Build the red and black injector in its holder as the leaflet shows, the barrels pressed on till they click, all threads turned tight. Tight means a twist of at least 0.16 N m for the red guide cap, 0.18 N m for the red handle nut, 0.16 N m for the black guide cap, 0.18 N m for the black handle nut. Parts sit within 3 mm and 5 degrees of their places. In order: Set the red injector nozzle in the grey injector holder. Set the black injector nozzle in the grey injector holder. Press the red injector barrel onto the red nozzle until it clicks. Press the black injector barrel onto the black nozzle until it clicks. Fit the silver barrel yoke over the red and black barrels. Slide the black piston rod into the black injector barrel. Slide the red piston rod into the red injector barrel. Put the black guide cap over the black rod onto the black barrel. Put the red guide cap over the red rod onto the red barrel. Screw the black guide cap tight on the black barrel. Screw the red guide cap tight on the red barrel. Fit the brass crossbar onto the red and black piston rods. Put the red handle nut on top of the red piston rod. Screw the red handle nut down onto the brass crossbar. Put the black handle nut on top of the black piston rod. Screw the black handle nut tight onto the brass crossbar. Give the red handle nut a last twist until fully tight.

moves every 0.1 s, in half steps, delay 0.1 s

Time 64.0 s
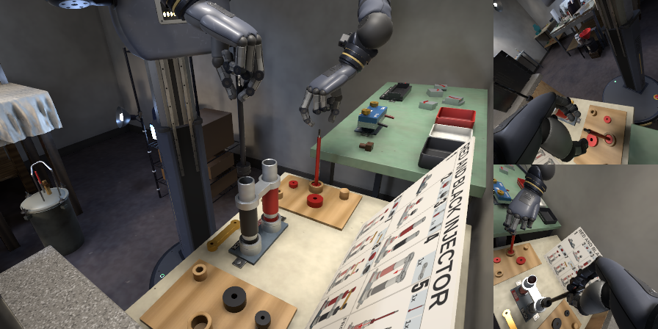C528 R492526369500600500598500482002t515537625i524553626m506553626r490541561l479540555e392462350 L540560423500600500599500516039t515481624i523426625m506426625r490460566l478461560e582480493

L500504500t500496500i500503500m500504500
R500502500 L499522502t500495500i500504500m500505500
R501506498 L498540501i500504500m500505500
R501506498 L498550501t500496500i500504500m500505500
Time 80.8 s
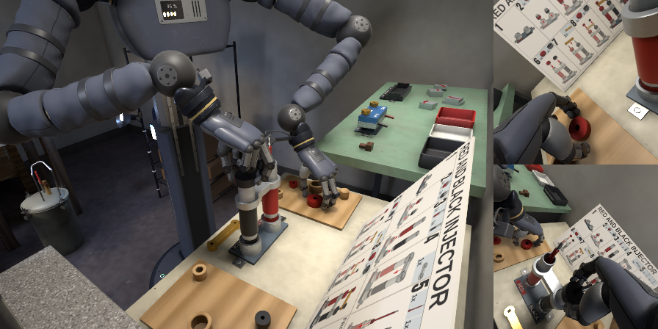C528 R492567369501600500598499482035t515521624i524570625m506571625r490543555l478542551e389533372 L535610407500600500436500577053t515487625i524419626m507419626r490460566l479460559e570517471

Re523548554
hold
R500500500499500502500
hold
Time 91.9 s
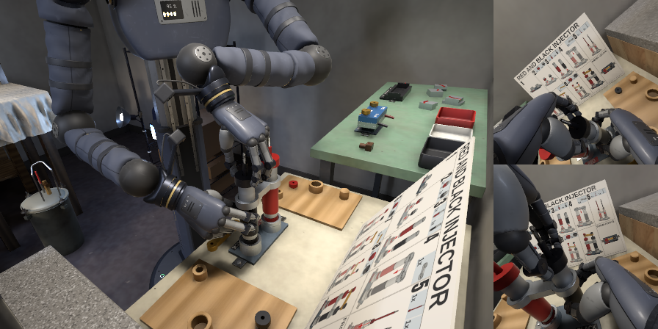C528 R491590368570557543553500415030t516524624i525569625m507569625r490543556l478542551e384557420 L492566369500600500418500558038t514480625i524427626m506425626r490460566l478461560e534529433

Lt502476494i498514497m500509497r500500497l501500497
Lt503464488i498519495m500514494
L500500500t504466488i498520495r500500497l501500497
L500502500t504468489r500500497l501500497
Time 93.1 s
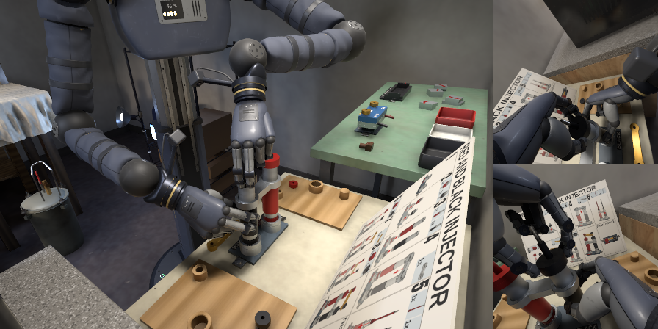C528 R491590368570558543553500415030t516524624i525569625m507569625r490543556l478542551e384556420 L492567369501600501513499599035t515478624i524428626m506428625r490459557l479460552e557518443

L504504501499584502500r499499499
L504504499502576501500r499499499l500499499
L504504499502572501500t501479495r499499499
L502504499500570500500
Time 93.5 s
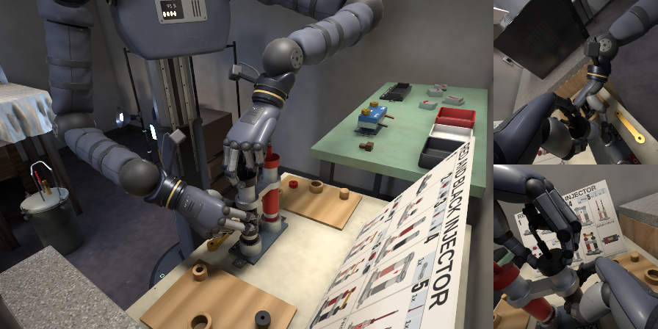C528 R491590368570558543553500415030t516524624i525569625m507569625r490543556l478542551e384556420 L492567369501600500569499572035t515478624i524428626m506428625r490458556l478459551e564504442

L502504499500570500500t501482495i499514497m500506498r500499500
Rt502532488i497481494m499484494 L502504499502576501500t501483496i499513497e471522476
L502504499502588501500e454544469
L502504499501598502500t501482496
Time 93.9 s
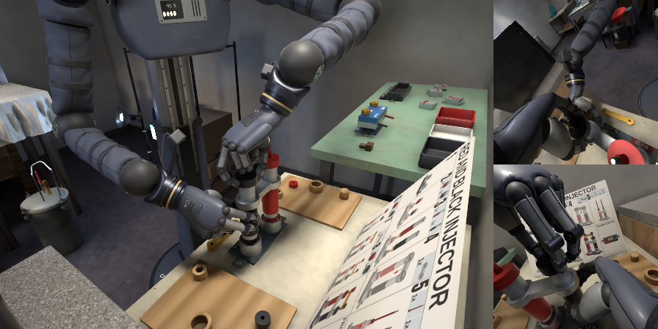C528 R491590368570558543553500415030t516524624i525569625m506569625r490543556l478542551e384556420 L492567369501600500597499525035t515478624i524428626m506428625r490457556l478458551e560503437

L501504498500606500500t501481495m500507498
L501504498500614500500t501480495i498514497
L501504498500618500500
L501504498501618498500t501479495m500508498e399472427
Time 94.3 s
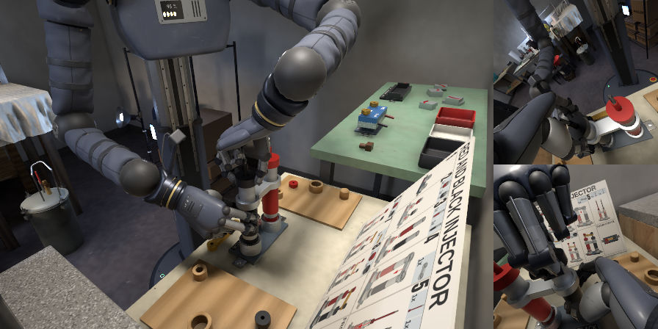C528 R491590368570558543553500415030t516524624i525569625m506569625r490543556l478542551e384557420 L492567369500600499590500456035t515478624i524428626m506428625r490457556l478458551e545506424

L501502498501616498500
L501502498501612498500
L501502498502574499500
hold
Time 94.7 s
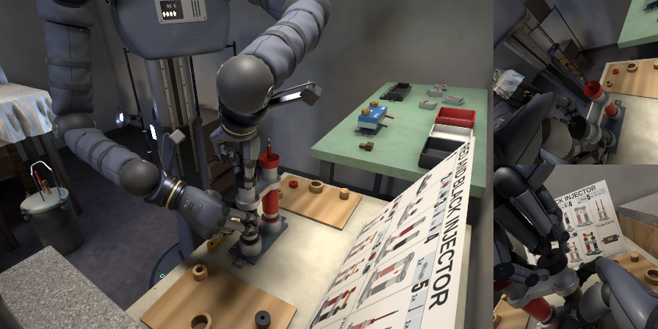C528 R491590368570557543553500415030t516524624i524569625m506569625r490543556l478542551e384556420 L492567368500600500518500402035t514478624i524428626m506428625r490457556l478458551e526501412

L502502499500506500500t501481495i499514497m500507498
hold
hold
L501500498t501485497i499511498m500506499
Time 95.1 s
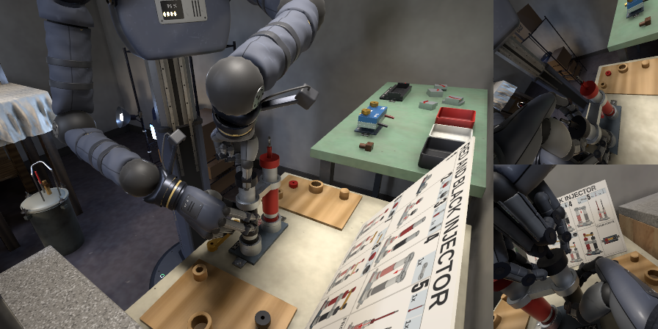C528 R491590368570558543553500415030t516524624i524569625m506569625r490543556l478542551e384556420 L492567368500600500512500401035t514478624i525428626m506428625r490457556l478458551e523500410

L501498498500492500500t501494499i499504499m500502499
L502500499498450499500t500501500i500499500m500499500e534504513
L502500501498406499500t500502500i500498500m500498500
L506500502500388500500t501503500i500497500m500498500e589522547
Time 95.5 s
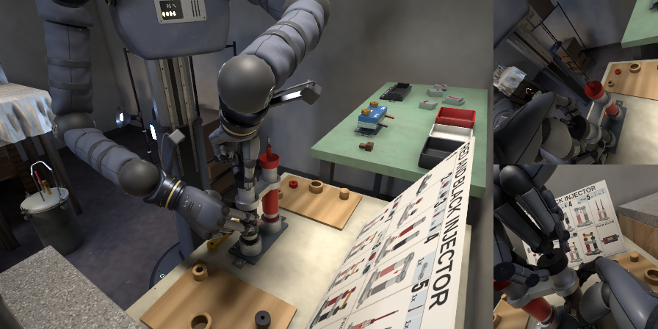C528 R490590368570557543553500415030t516524624i525569625m506569625r490543556l478542551e384556420 L492567368501600499537499407038t513479624i525426626m506426625r490457556l478458551e526501412

L506500502499384502500t501504500i500496500m500497500
Rt501532489 L502500501499384502500t501504500i499496500m500496500r500501504l500501501e597522572
L501500502499384502500l501502505
L501498502499390502500i499500500m500499500r500503504l500501504
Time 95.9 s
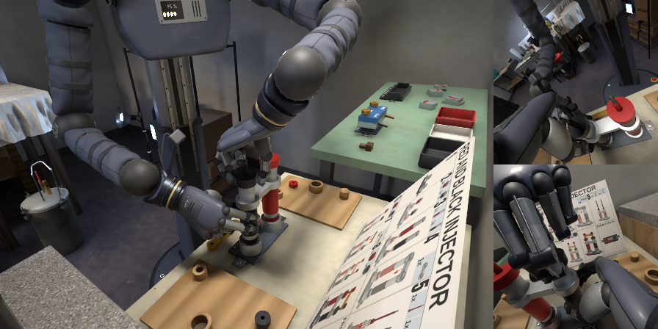C528 R491590368570558543553500415030t516524624i525569625m506569625r490543556l478542551e384557420 L492567368501600500591499458045t514483624i525422626m506422625r490458557l478459551e546506424

L501498502499396502500t501501500m500501500r500501505l501501506e567498568
Rt501531490i497482495 L499500502499406502500r500501505
L497500503499418502500r500500504l501501504
L497500503499424502500l500500502e522506535
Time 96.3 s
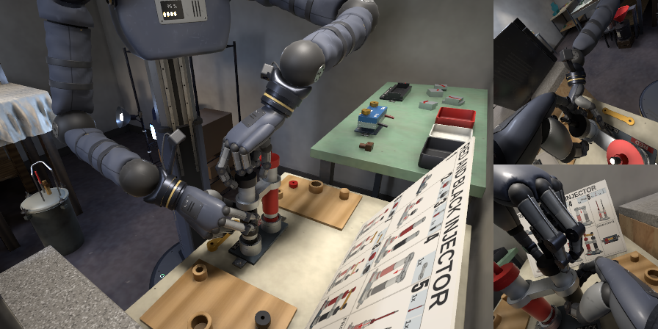C528 R491590368570558543553500415030t515524624i524569625m506569625r490543556l478542551e384557420 L493567369501600500594499535047t515484624i524422626m506422625r490460564l479461558e560506438

Rt501530490m500485495 L499500502500426500500r500500501
Rt501529491i498483495 L499500502500426500500
Rt500527491m499486495 L498500499500424500500
Ri497484495 L498500499500416500500
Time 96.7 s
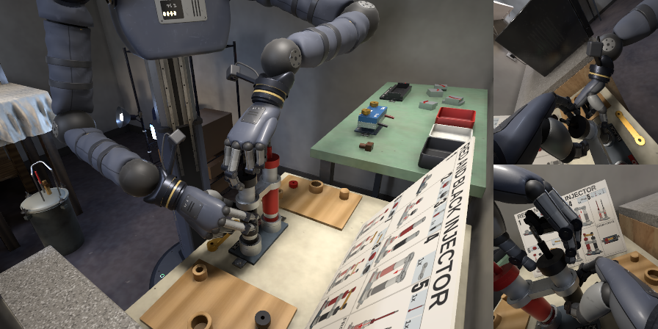C528 R491590368570558543553500415031t515524624i525569626m507569625r490543556l478542551e384556420 L492567370500600501554499584047t515484624i524422626m506422625r490460566l478461560e563508444

Rt500526492m499487496 L498500499500406500500
Rt501528491i497483495m500486495 L498500499499396498500
Rt501529490i498482495m500485495 L499502498501388498500
Rt501530490 L499500498501384498500
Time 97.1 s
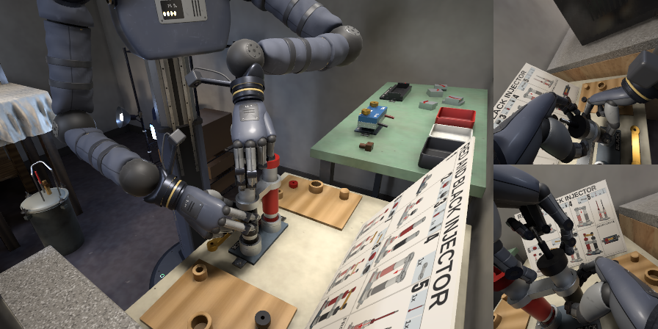C528 R491590368570558543553500415031t515524624i524569626m507569625r490543556l478542551e384556420 L492567370499600500484500599047t515484624i524422626m506422625r490460566l478461560e555521444

Rt501529490 L499500498501384498500e398544450
L498500499501402498500
Rt501528491i497483495 L498502501502446499500
L499502502502484499500
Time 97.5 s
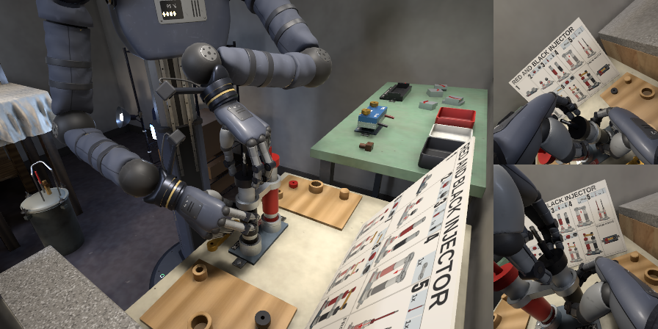C528 R491590368570557543553500415031t515524624i525569626m507569625r490543556l478542551e384556420 L491567369499600499420500560047t515484624i524422626m506422625r490460566l478461560e535531435

Rt501527492m499486496
hold
Rt501526492i498484495m499486495 Lt500495500i500506499m500505500
hold
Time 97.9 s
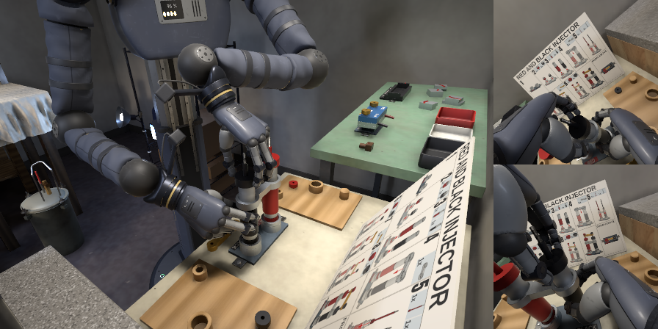C528 R491590368570558543553500415031t515524624i524569626m506569626r490543556l478542551e384556420 L492567369500600500418500558047t515484624i524422626m506422625r490460566l478461560e533532435

Li500506500m500505500
Rt501528491 Lt500496500i500499500m500504500
Lt501491498i499504499m500505498
Rt501529490i497483495m500486495 Lt502478494i499511497m500510496r500500497l501500497
Lt503467489i498518496m500516494
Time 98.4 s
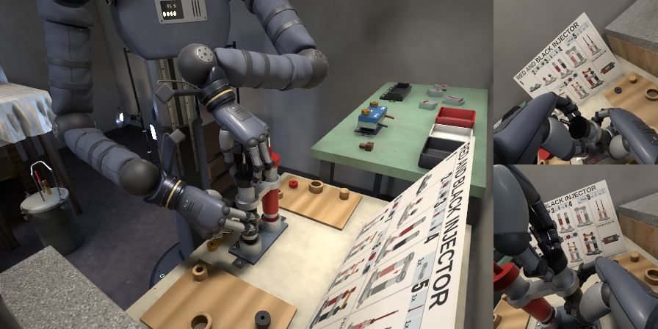C528 R491590368570557543553500415031t515523624i525569626m506569625r490543556l478542551e384556420 L492567369500600500418500558037t515479624i524426625m506427626r490460566l478461560e533532434

Lm500517494r500500497
Li498518496r500500497l501499497
L500502500t503477494i499513497m500512496
L500504500500518500500t502479495i499512498m500511497r500500497l500500498
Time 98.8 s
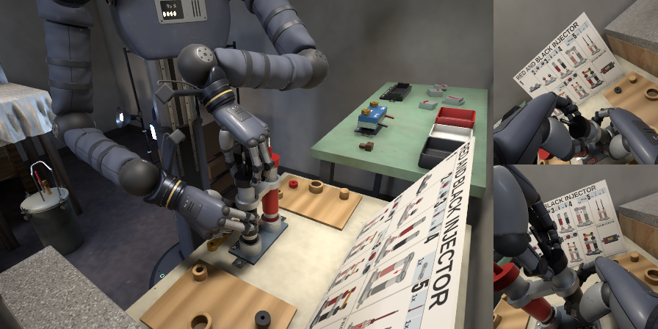C528 R491590368570557543553500415031t515523624i524569626m507569625r490543556l478542551e384556420 L491567369500600500419500558034t515478624i524428625m506428625r490460561l479460555e533532435

L500504500500562500500t502481495i499510498m500510497r500499497l500500498e561478521
Rt501530490m499485495 L502504501500600500500t502480495i499511498l500500498
L506504502502616501500t502479495r500499498l500499498
R501506502 L504504501502616501500t502476494i498513497m499512497r500499498e592444543
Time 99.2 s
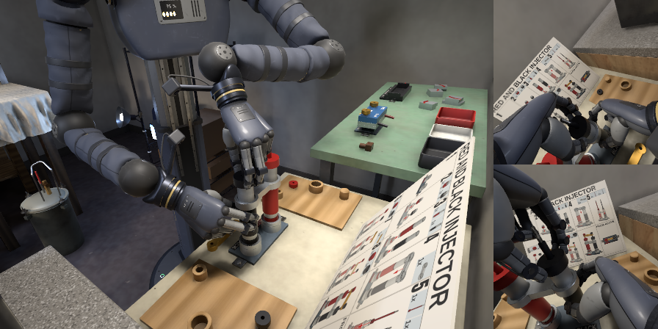C528 R491590368570557543553500415031t515523624i524569626m507569625r490543556l478542551e384556420 L492567369500600500459500591035t515478624i524428625m506428625r490459558l479460553e544528439

Rt502529491 L502504501499614502500t502475493m499512496l500499499
L502504501499608502500r500499499l500499499
L502504501499594502500r499499499e542426497
Rt501528491i498484495m499486495 L504504501502582501500
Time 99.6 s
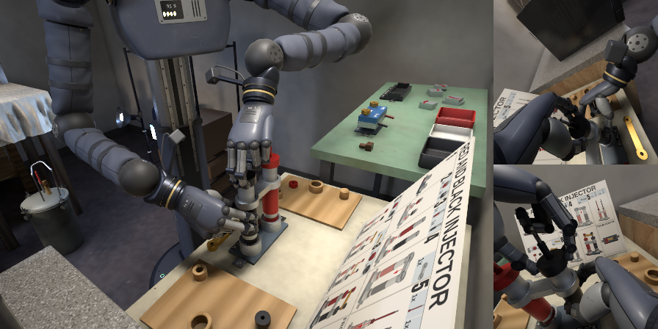C528 R491590368570557543553500415031t515523624i524569625m507569625r490543556l478542551e384556420 L492567369501600500540500592035t516478624i523428625m505429625r490458557l478459551e560515445

L504504499502576501500
L502504499499572502500
L502504499499572502500
L502504499500574500500
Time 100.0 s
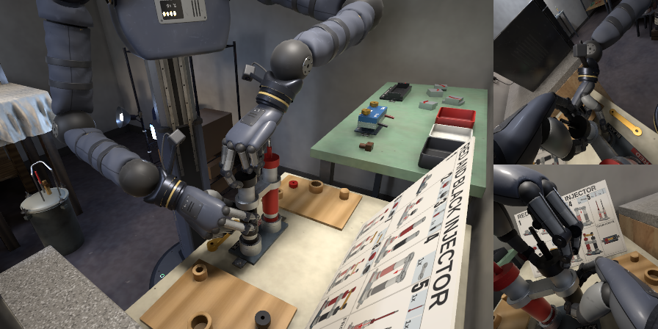C528 R491590368570557543553500415031t515523624i524569625m506569625r490543556l478542551e384556420 L492567369501600500583500556034t516478624i523428625m505429625r490458556l478458551e563503441

L502504499500582500500e462522463
L502504499502592501500
L501504498502602501500
L501504498500610500500
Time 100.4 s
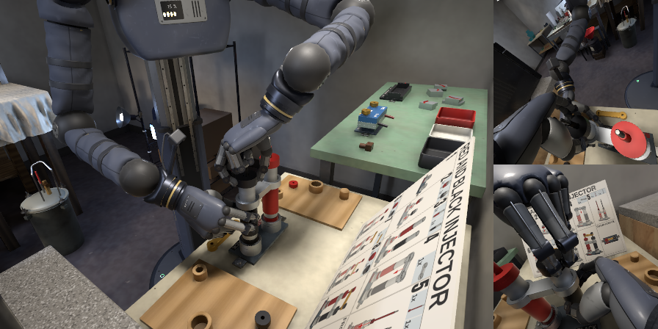C528 R491590368570558543553500415031t515523624i524569625m506569625r490543556l478542551e384557420 L492567369500600500600500494034t516478624i523427625m505429625r490458556l478458551e556505433

L501504498501616498500
L501504498501616498500t500475493i499514497r500499499e400476425
L501502498501616498500
L500502500501618498500
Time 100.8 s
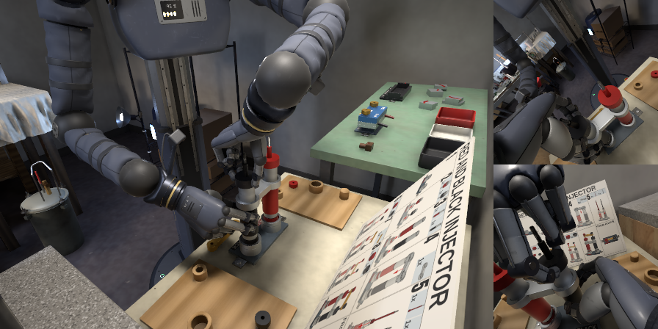C528 R491590368570558543553500415031t515523624i524569626m506569625r490543556l478542551e384556420 L492567368500600499561500420034t516478624i524428625m505429625r490457556l478458551e537503417

L500502500501592498500
L501502498502544499500
Lt500476494m500511497
hold
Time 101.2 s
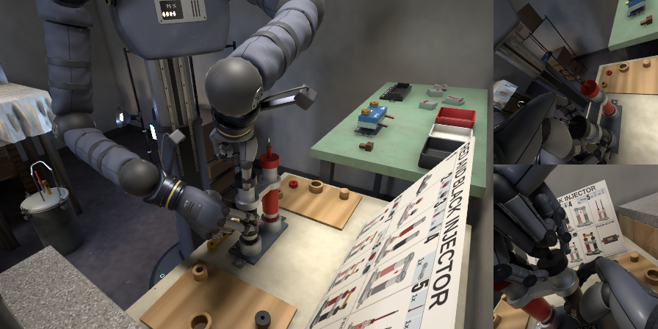C528 R491590368570557543553500415031t515523624i524569626m506569625r490543556l478542551e384556420 L491567368499600500513500401034t515478624i524428625m505429625r490457556l478458551e523500410

hold
Rt501529490i497483494 L501500498t501488498i499507499m500506499
L502498499498492499500t501500500i500501500m500501500
L502500501498450499500t501502500i500499500m500499500e536502512
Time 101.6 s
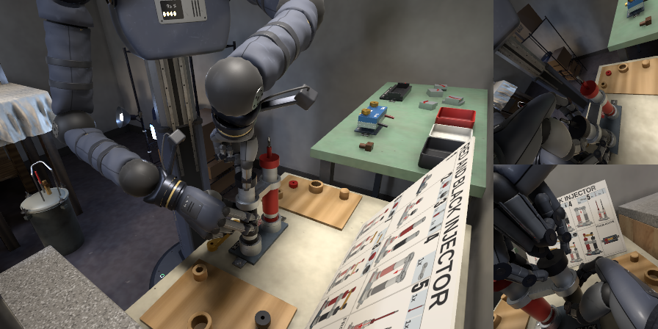C528 R491590368570557543553500415031t515524624i524569625m506569625r490543556l478542551e384556420 L491567368500600500513500401036t515478624i524427626m505428626r490457556l478458551e523500410

Rt502532489i498481494m499484494 L504502501500408500500t501502500i500497500m500498500
Rt502534488i498480494m499483494 L504500499500388500500t501503500i500496500m500497500
L504500501500382500500t500504500i500495500m500496499r500501502l500501501e599522562
Rt502533488m500484494 L504500501500382500500i500497500r501503503l500501503
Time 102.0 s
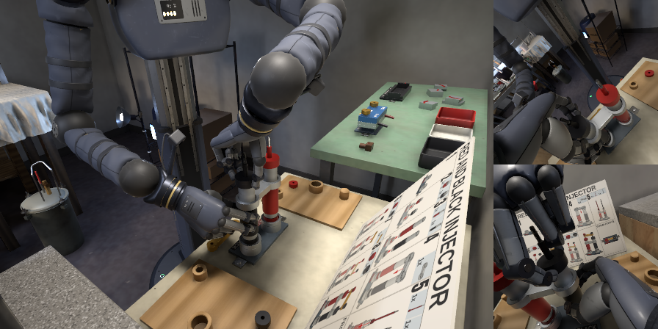C528 R491590368570558543553500415030t515524624i525569625m506569625r490543556l478542551e384556420 L492567368501600499573499431042t515481624i524423626m506424626r490457556l478458551e535503416

Ri497481494 L501500502499384502500i499500500m501499500r500502506e593516579
Rt501531490i497482495m500485495 L501498502499392502500r500501504l501501506
Rt501530490m499486495 L501498504499398502500i500501500
Rt501529490i497483494 L499500504499408502500r500500502l500500503e552490553
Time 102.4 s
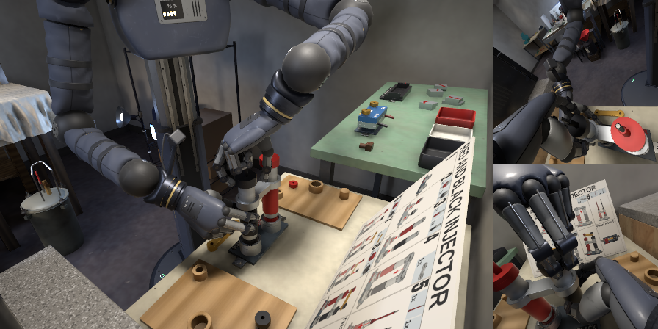C528 R491590368570558543553500415030t515524624i525569626m507569625r490543556l478542551e384556420 L493567369502600501600498508046t515484624i523422626m506422626r490460561l478460556e554506432

Rt501528492i497484495m499487496 L498500501498420501500r500500502l500500502
Rt501526492 L500498500498426501500r500500502e525498532
Rt501527492 L499500502499428502500r500500502
L499502504502426501500r500500502l501501501
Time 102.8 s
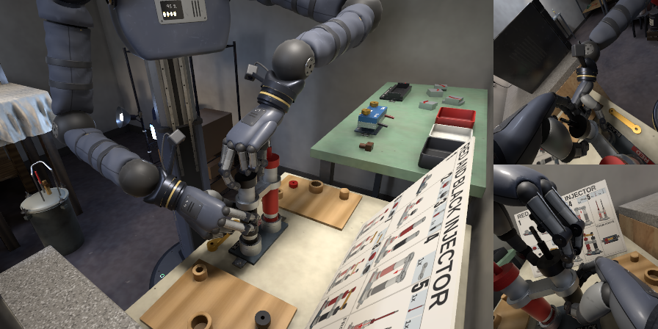C528 R491590368570557543553500415031t515523624i524569625m506569625r490543556l478542551e384556420 L492567369501600500581499559046t515484624i524422626m506423626r490460563l478460559e563504441

L498500501500426500500r500500502
L498500499500420500500
L499500498500408500500
Rt501529491m500486495 L499500498498396499500
